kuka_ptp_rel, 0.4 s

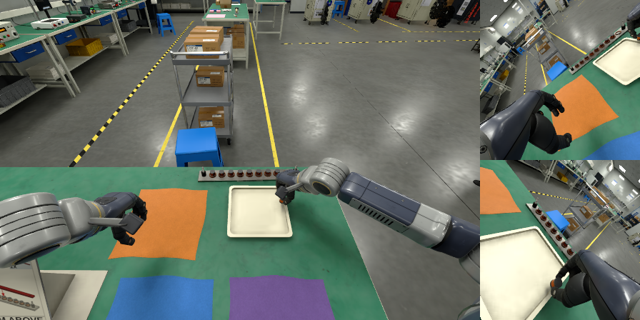R joints 50 69 -93 98 51 -57 31, 529 -140 57, 0 0 -100, 92 40 0, 7, tips 15 31 125, 16 61 126, 7 45 63, -10 42 56, -22 41 51. L joints 86 96 -87 140 64 -67 62, 357 241 173, 0 0 -100, -100 0 0, 42, tips 15 -18 125, 23 -75 125, 6 -75 125, -10 -40 66, -21 -39 60. Torso joints 525. Base. Head 0 43. Camera 116 1 611, 73 0 -68, 0 -100 0

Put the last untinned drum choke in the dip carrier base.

R: PTP_REL {A1 -4.84, A2 2.69, A3 3.63, A4 -15.43, A5 16.64, A6 5.20, A7 -23.59}
R: GRIP(0.0)
R: SET_ring({ring_x 0.4, ring_y 1.7, ring_z -0.7})
L: PTP_REL {A1 0.07, A2 0.02, A3 0.08, A4 0.05, A5 0.07, A6 -0.01, A7 -0.02}
L: GRIP(41.6)
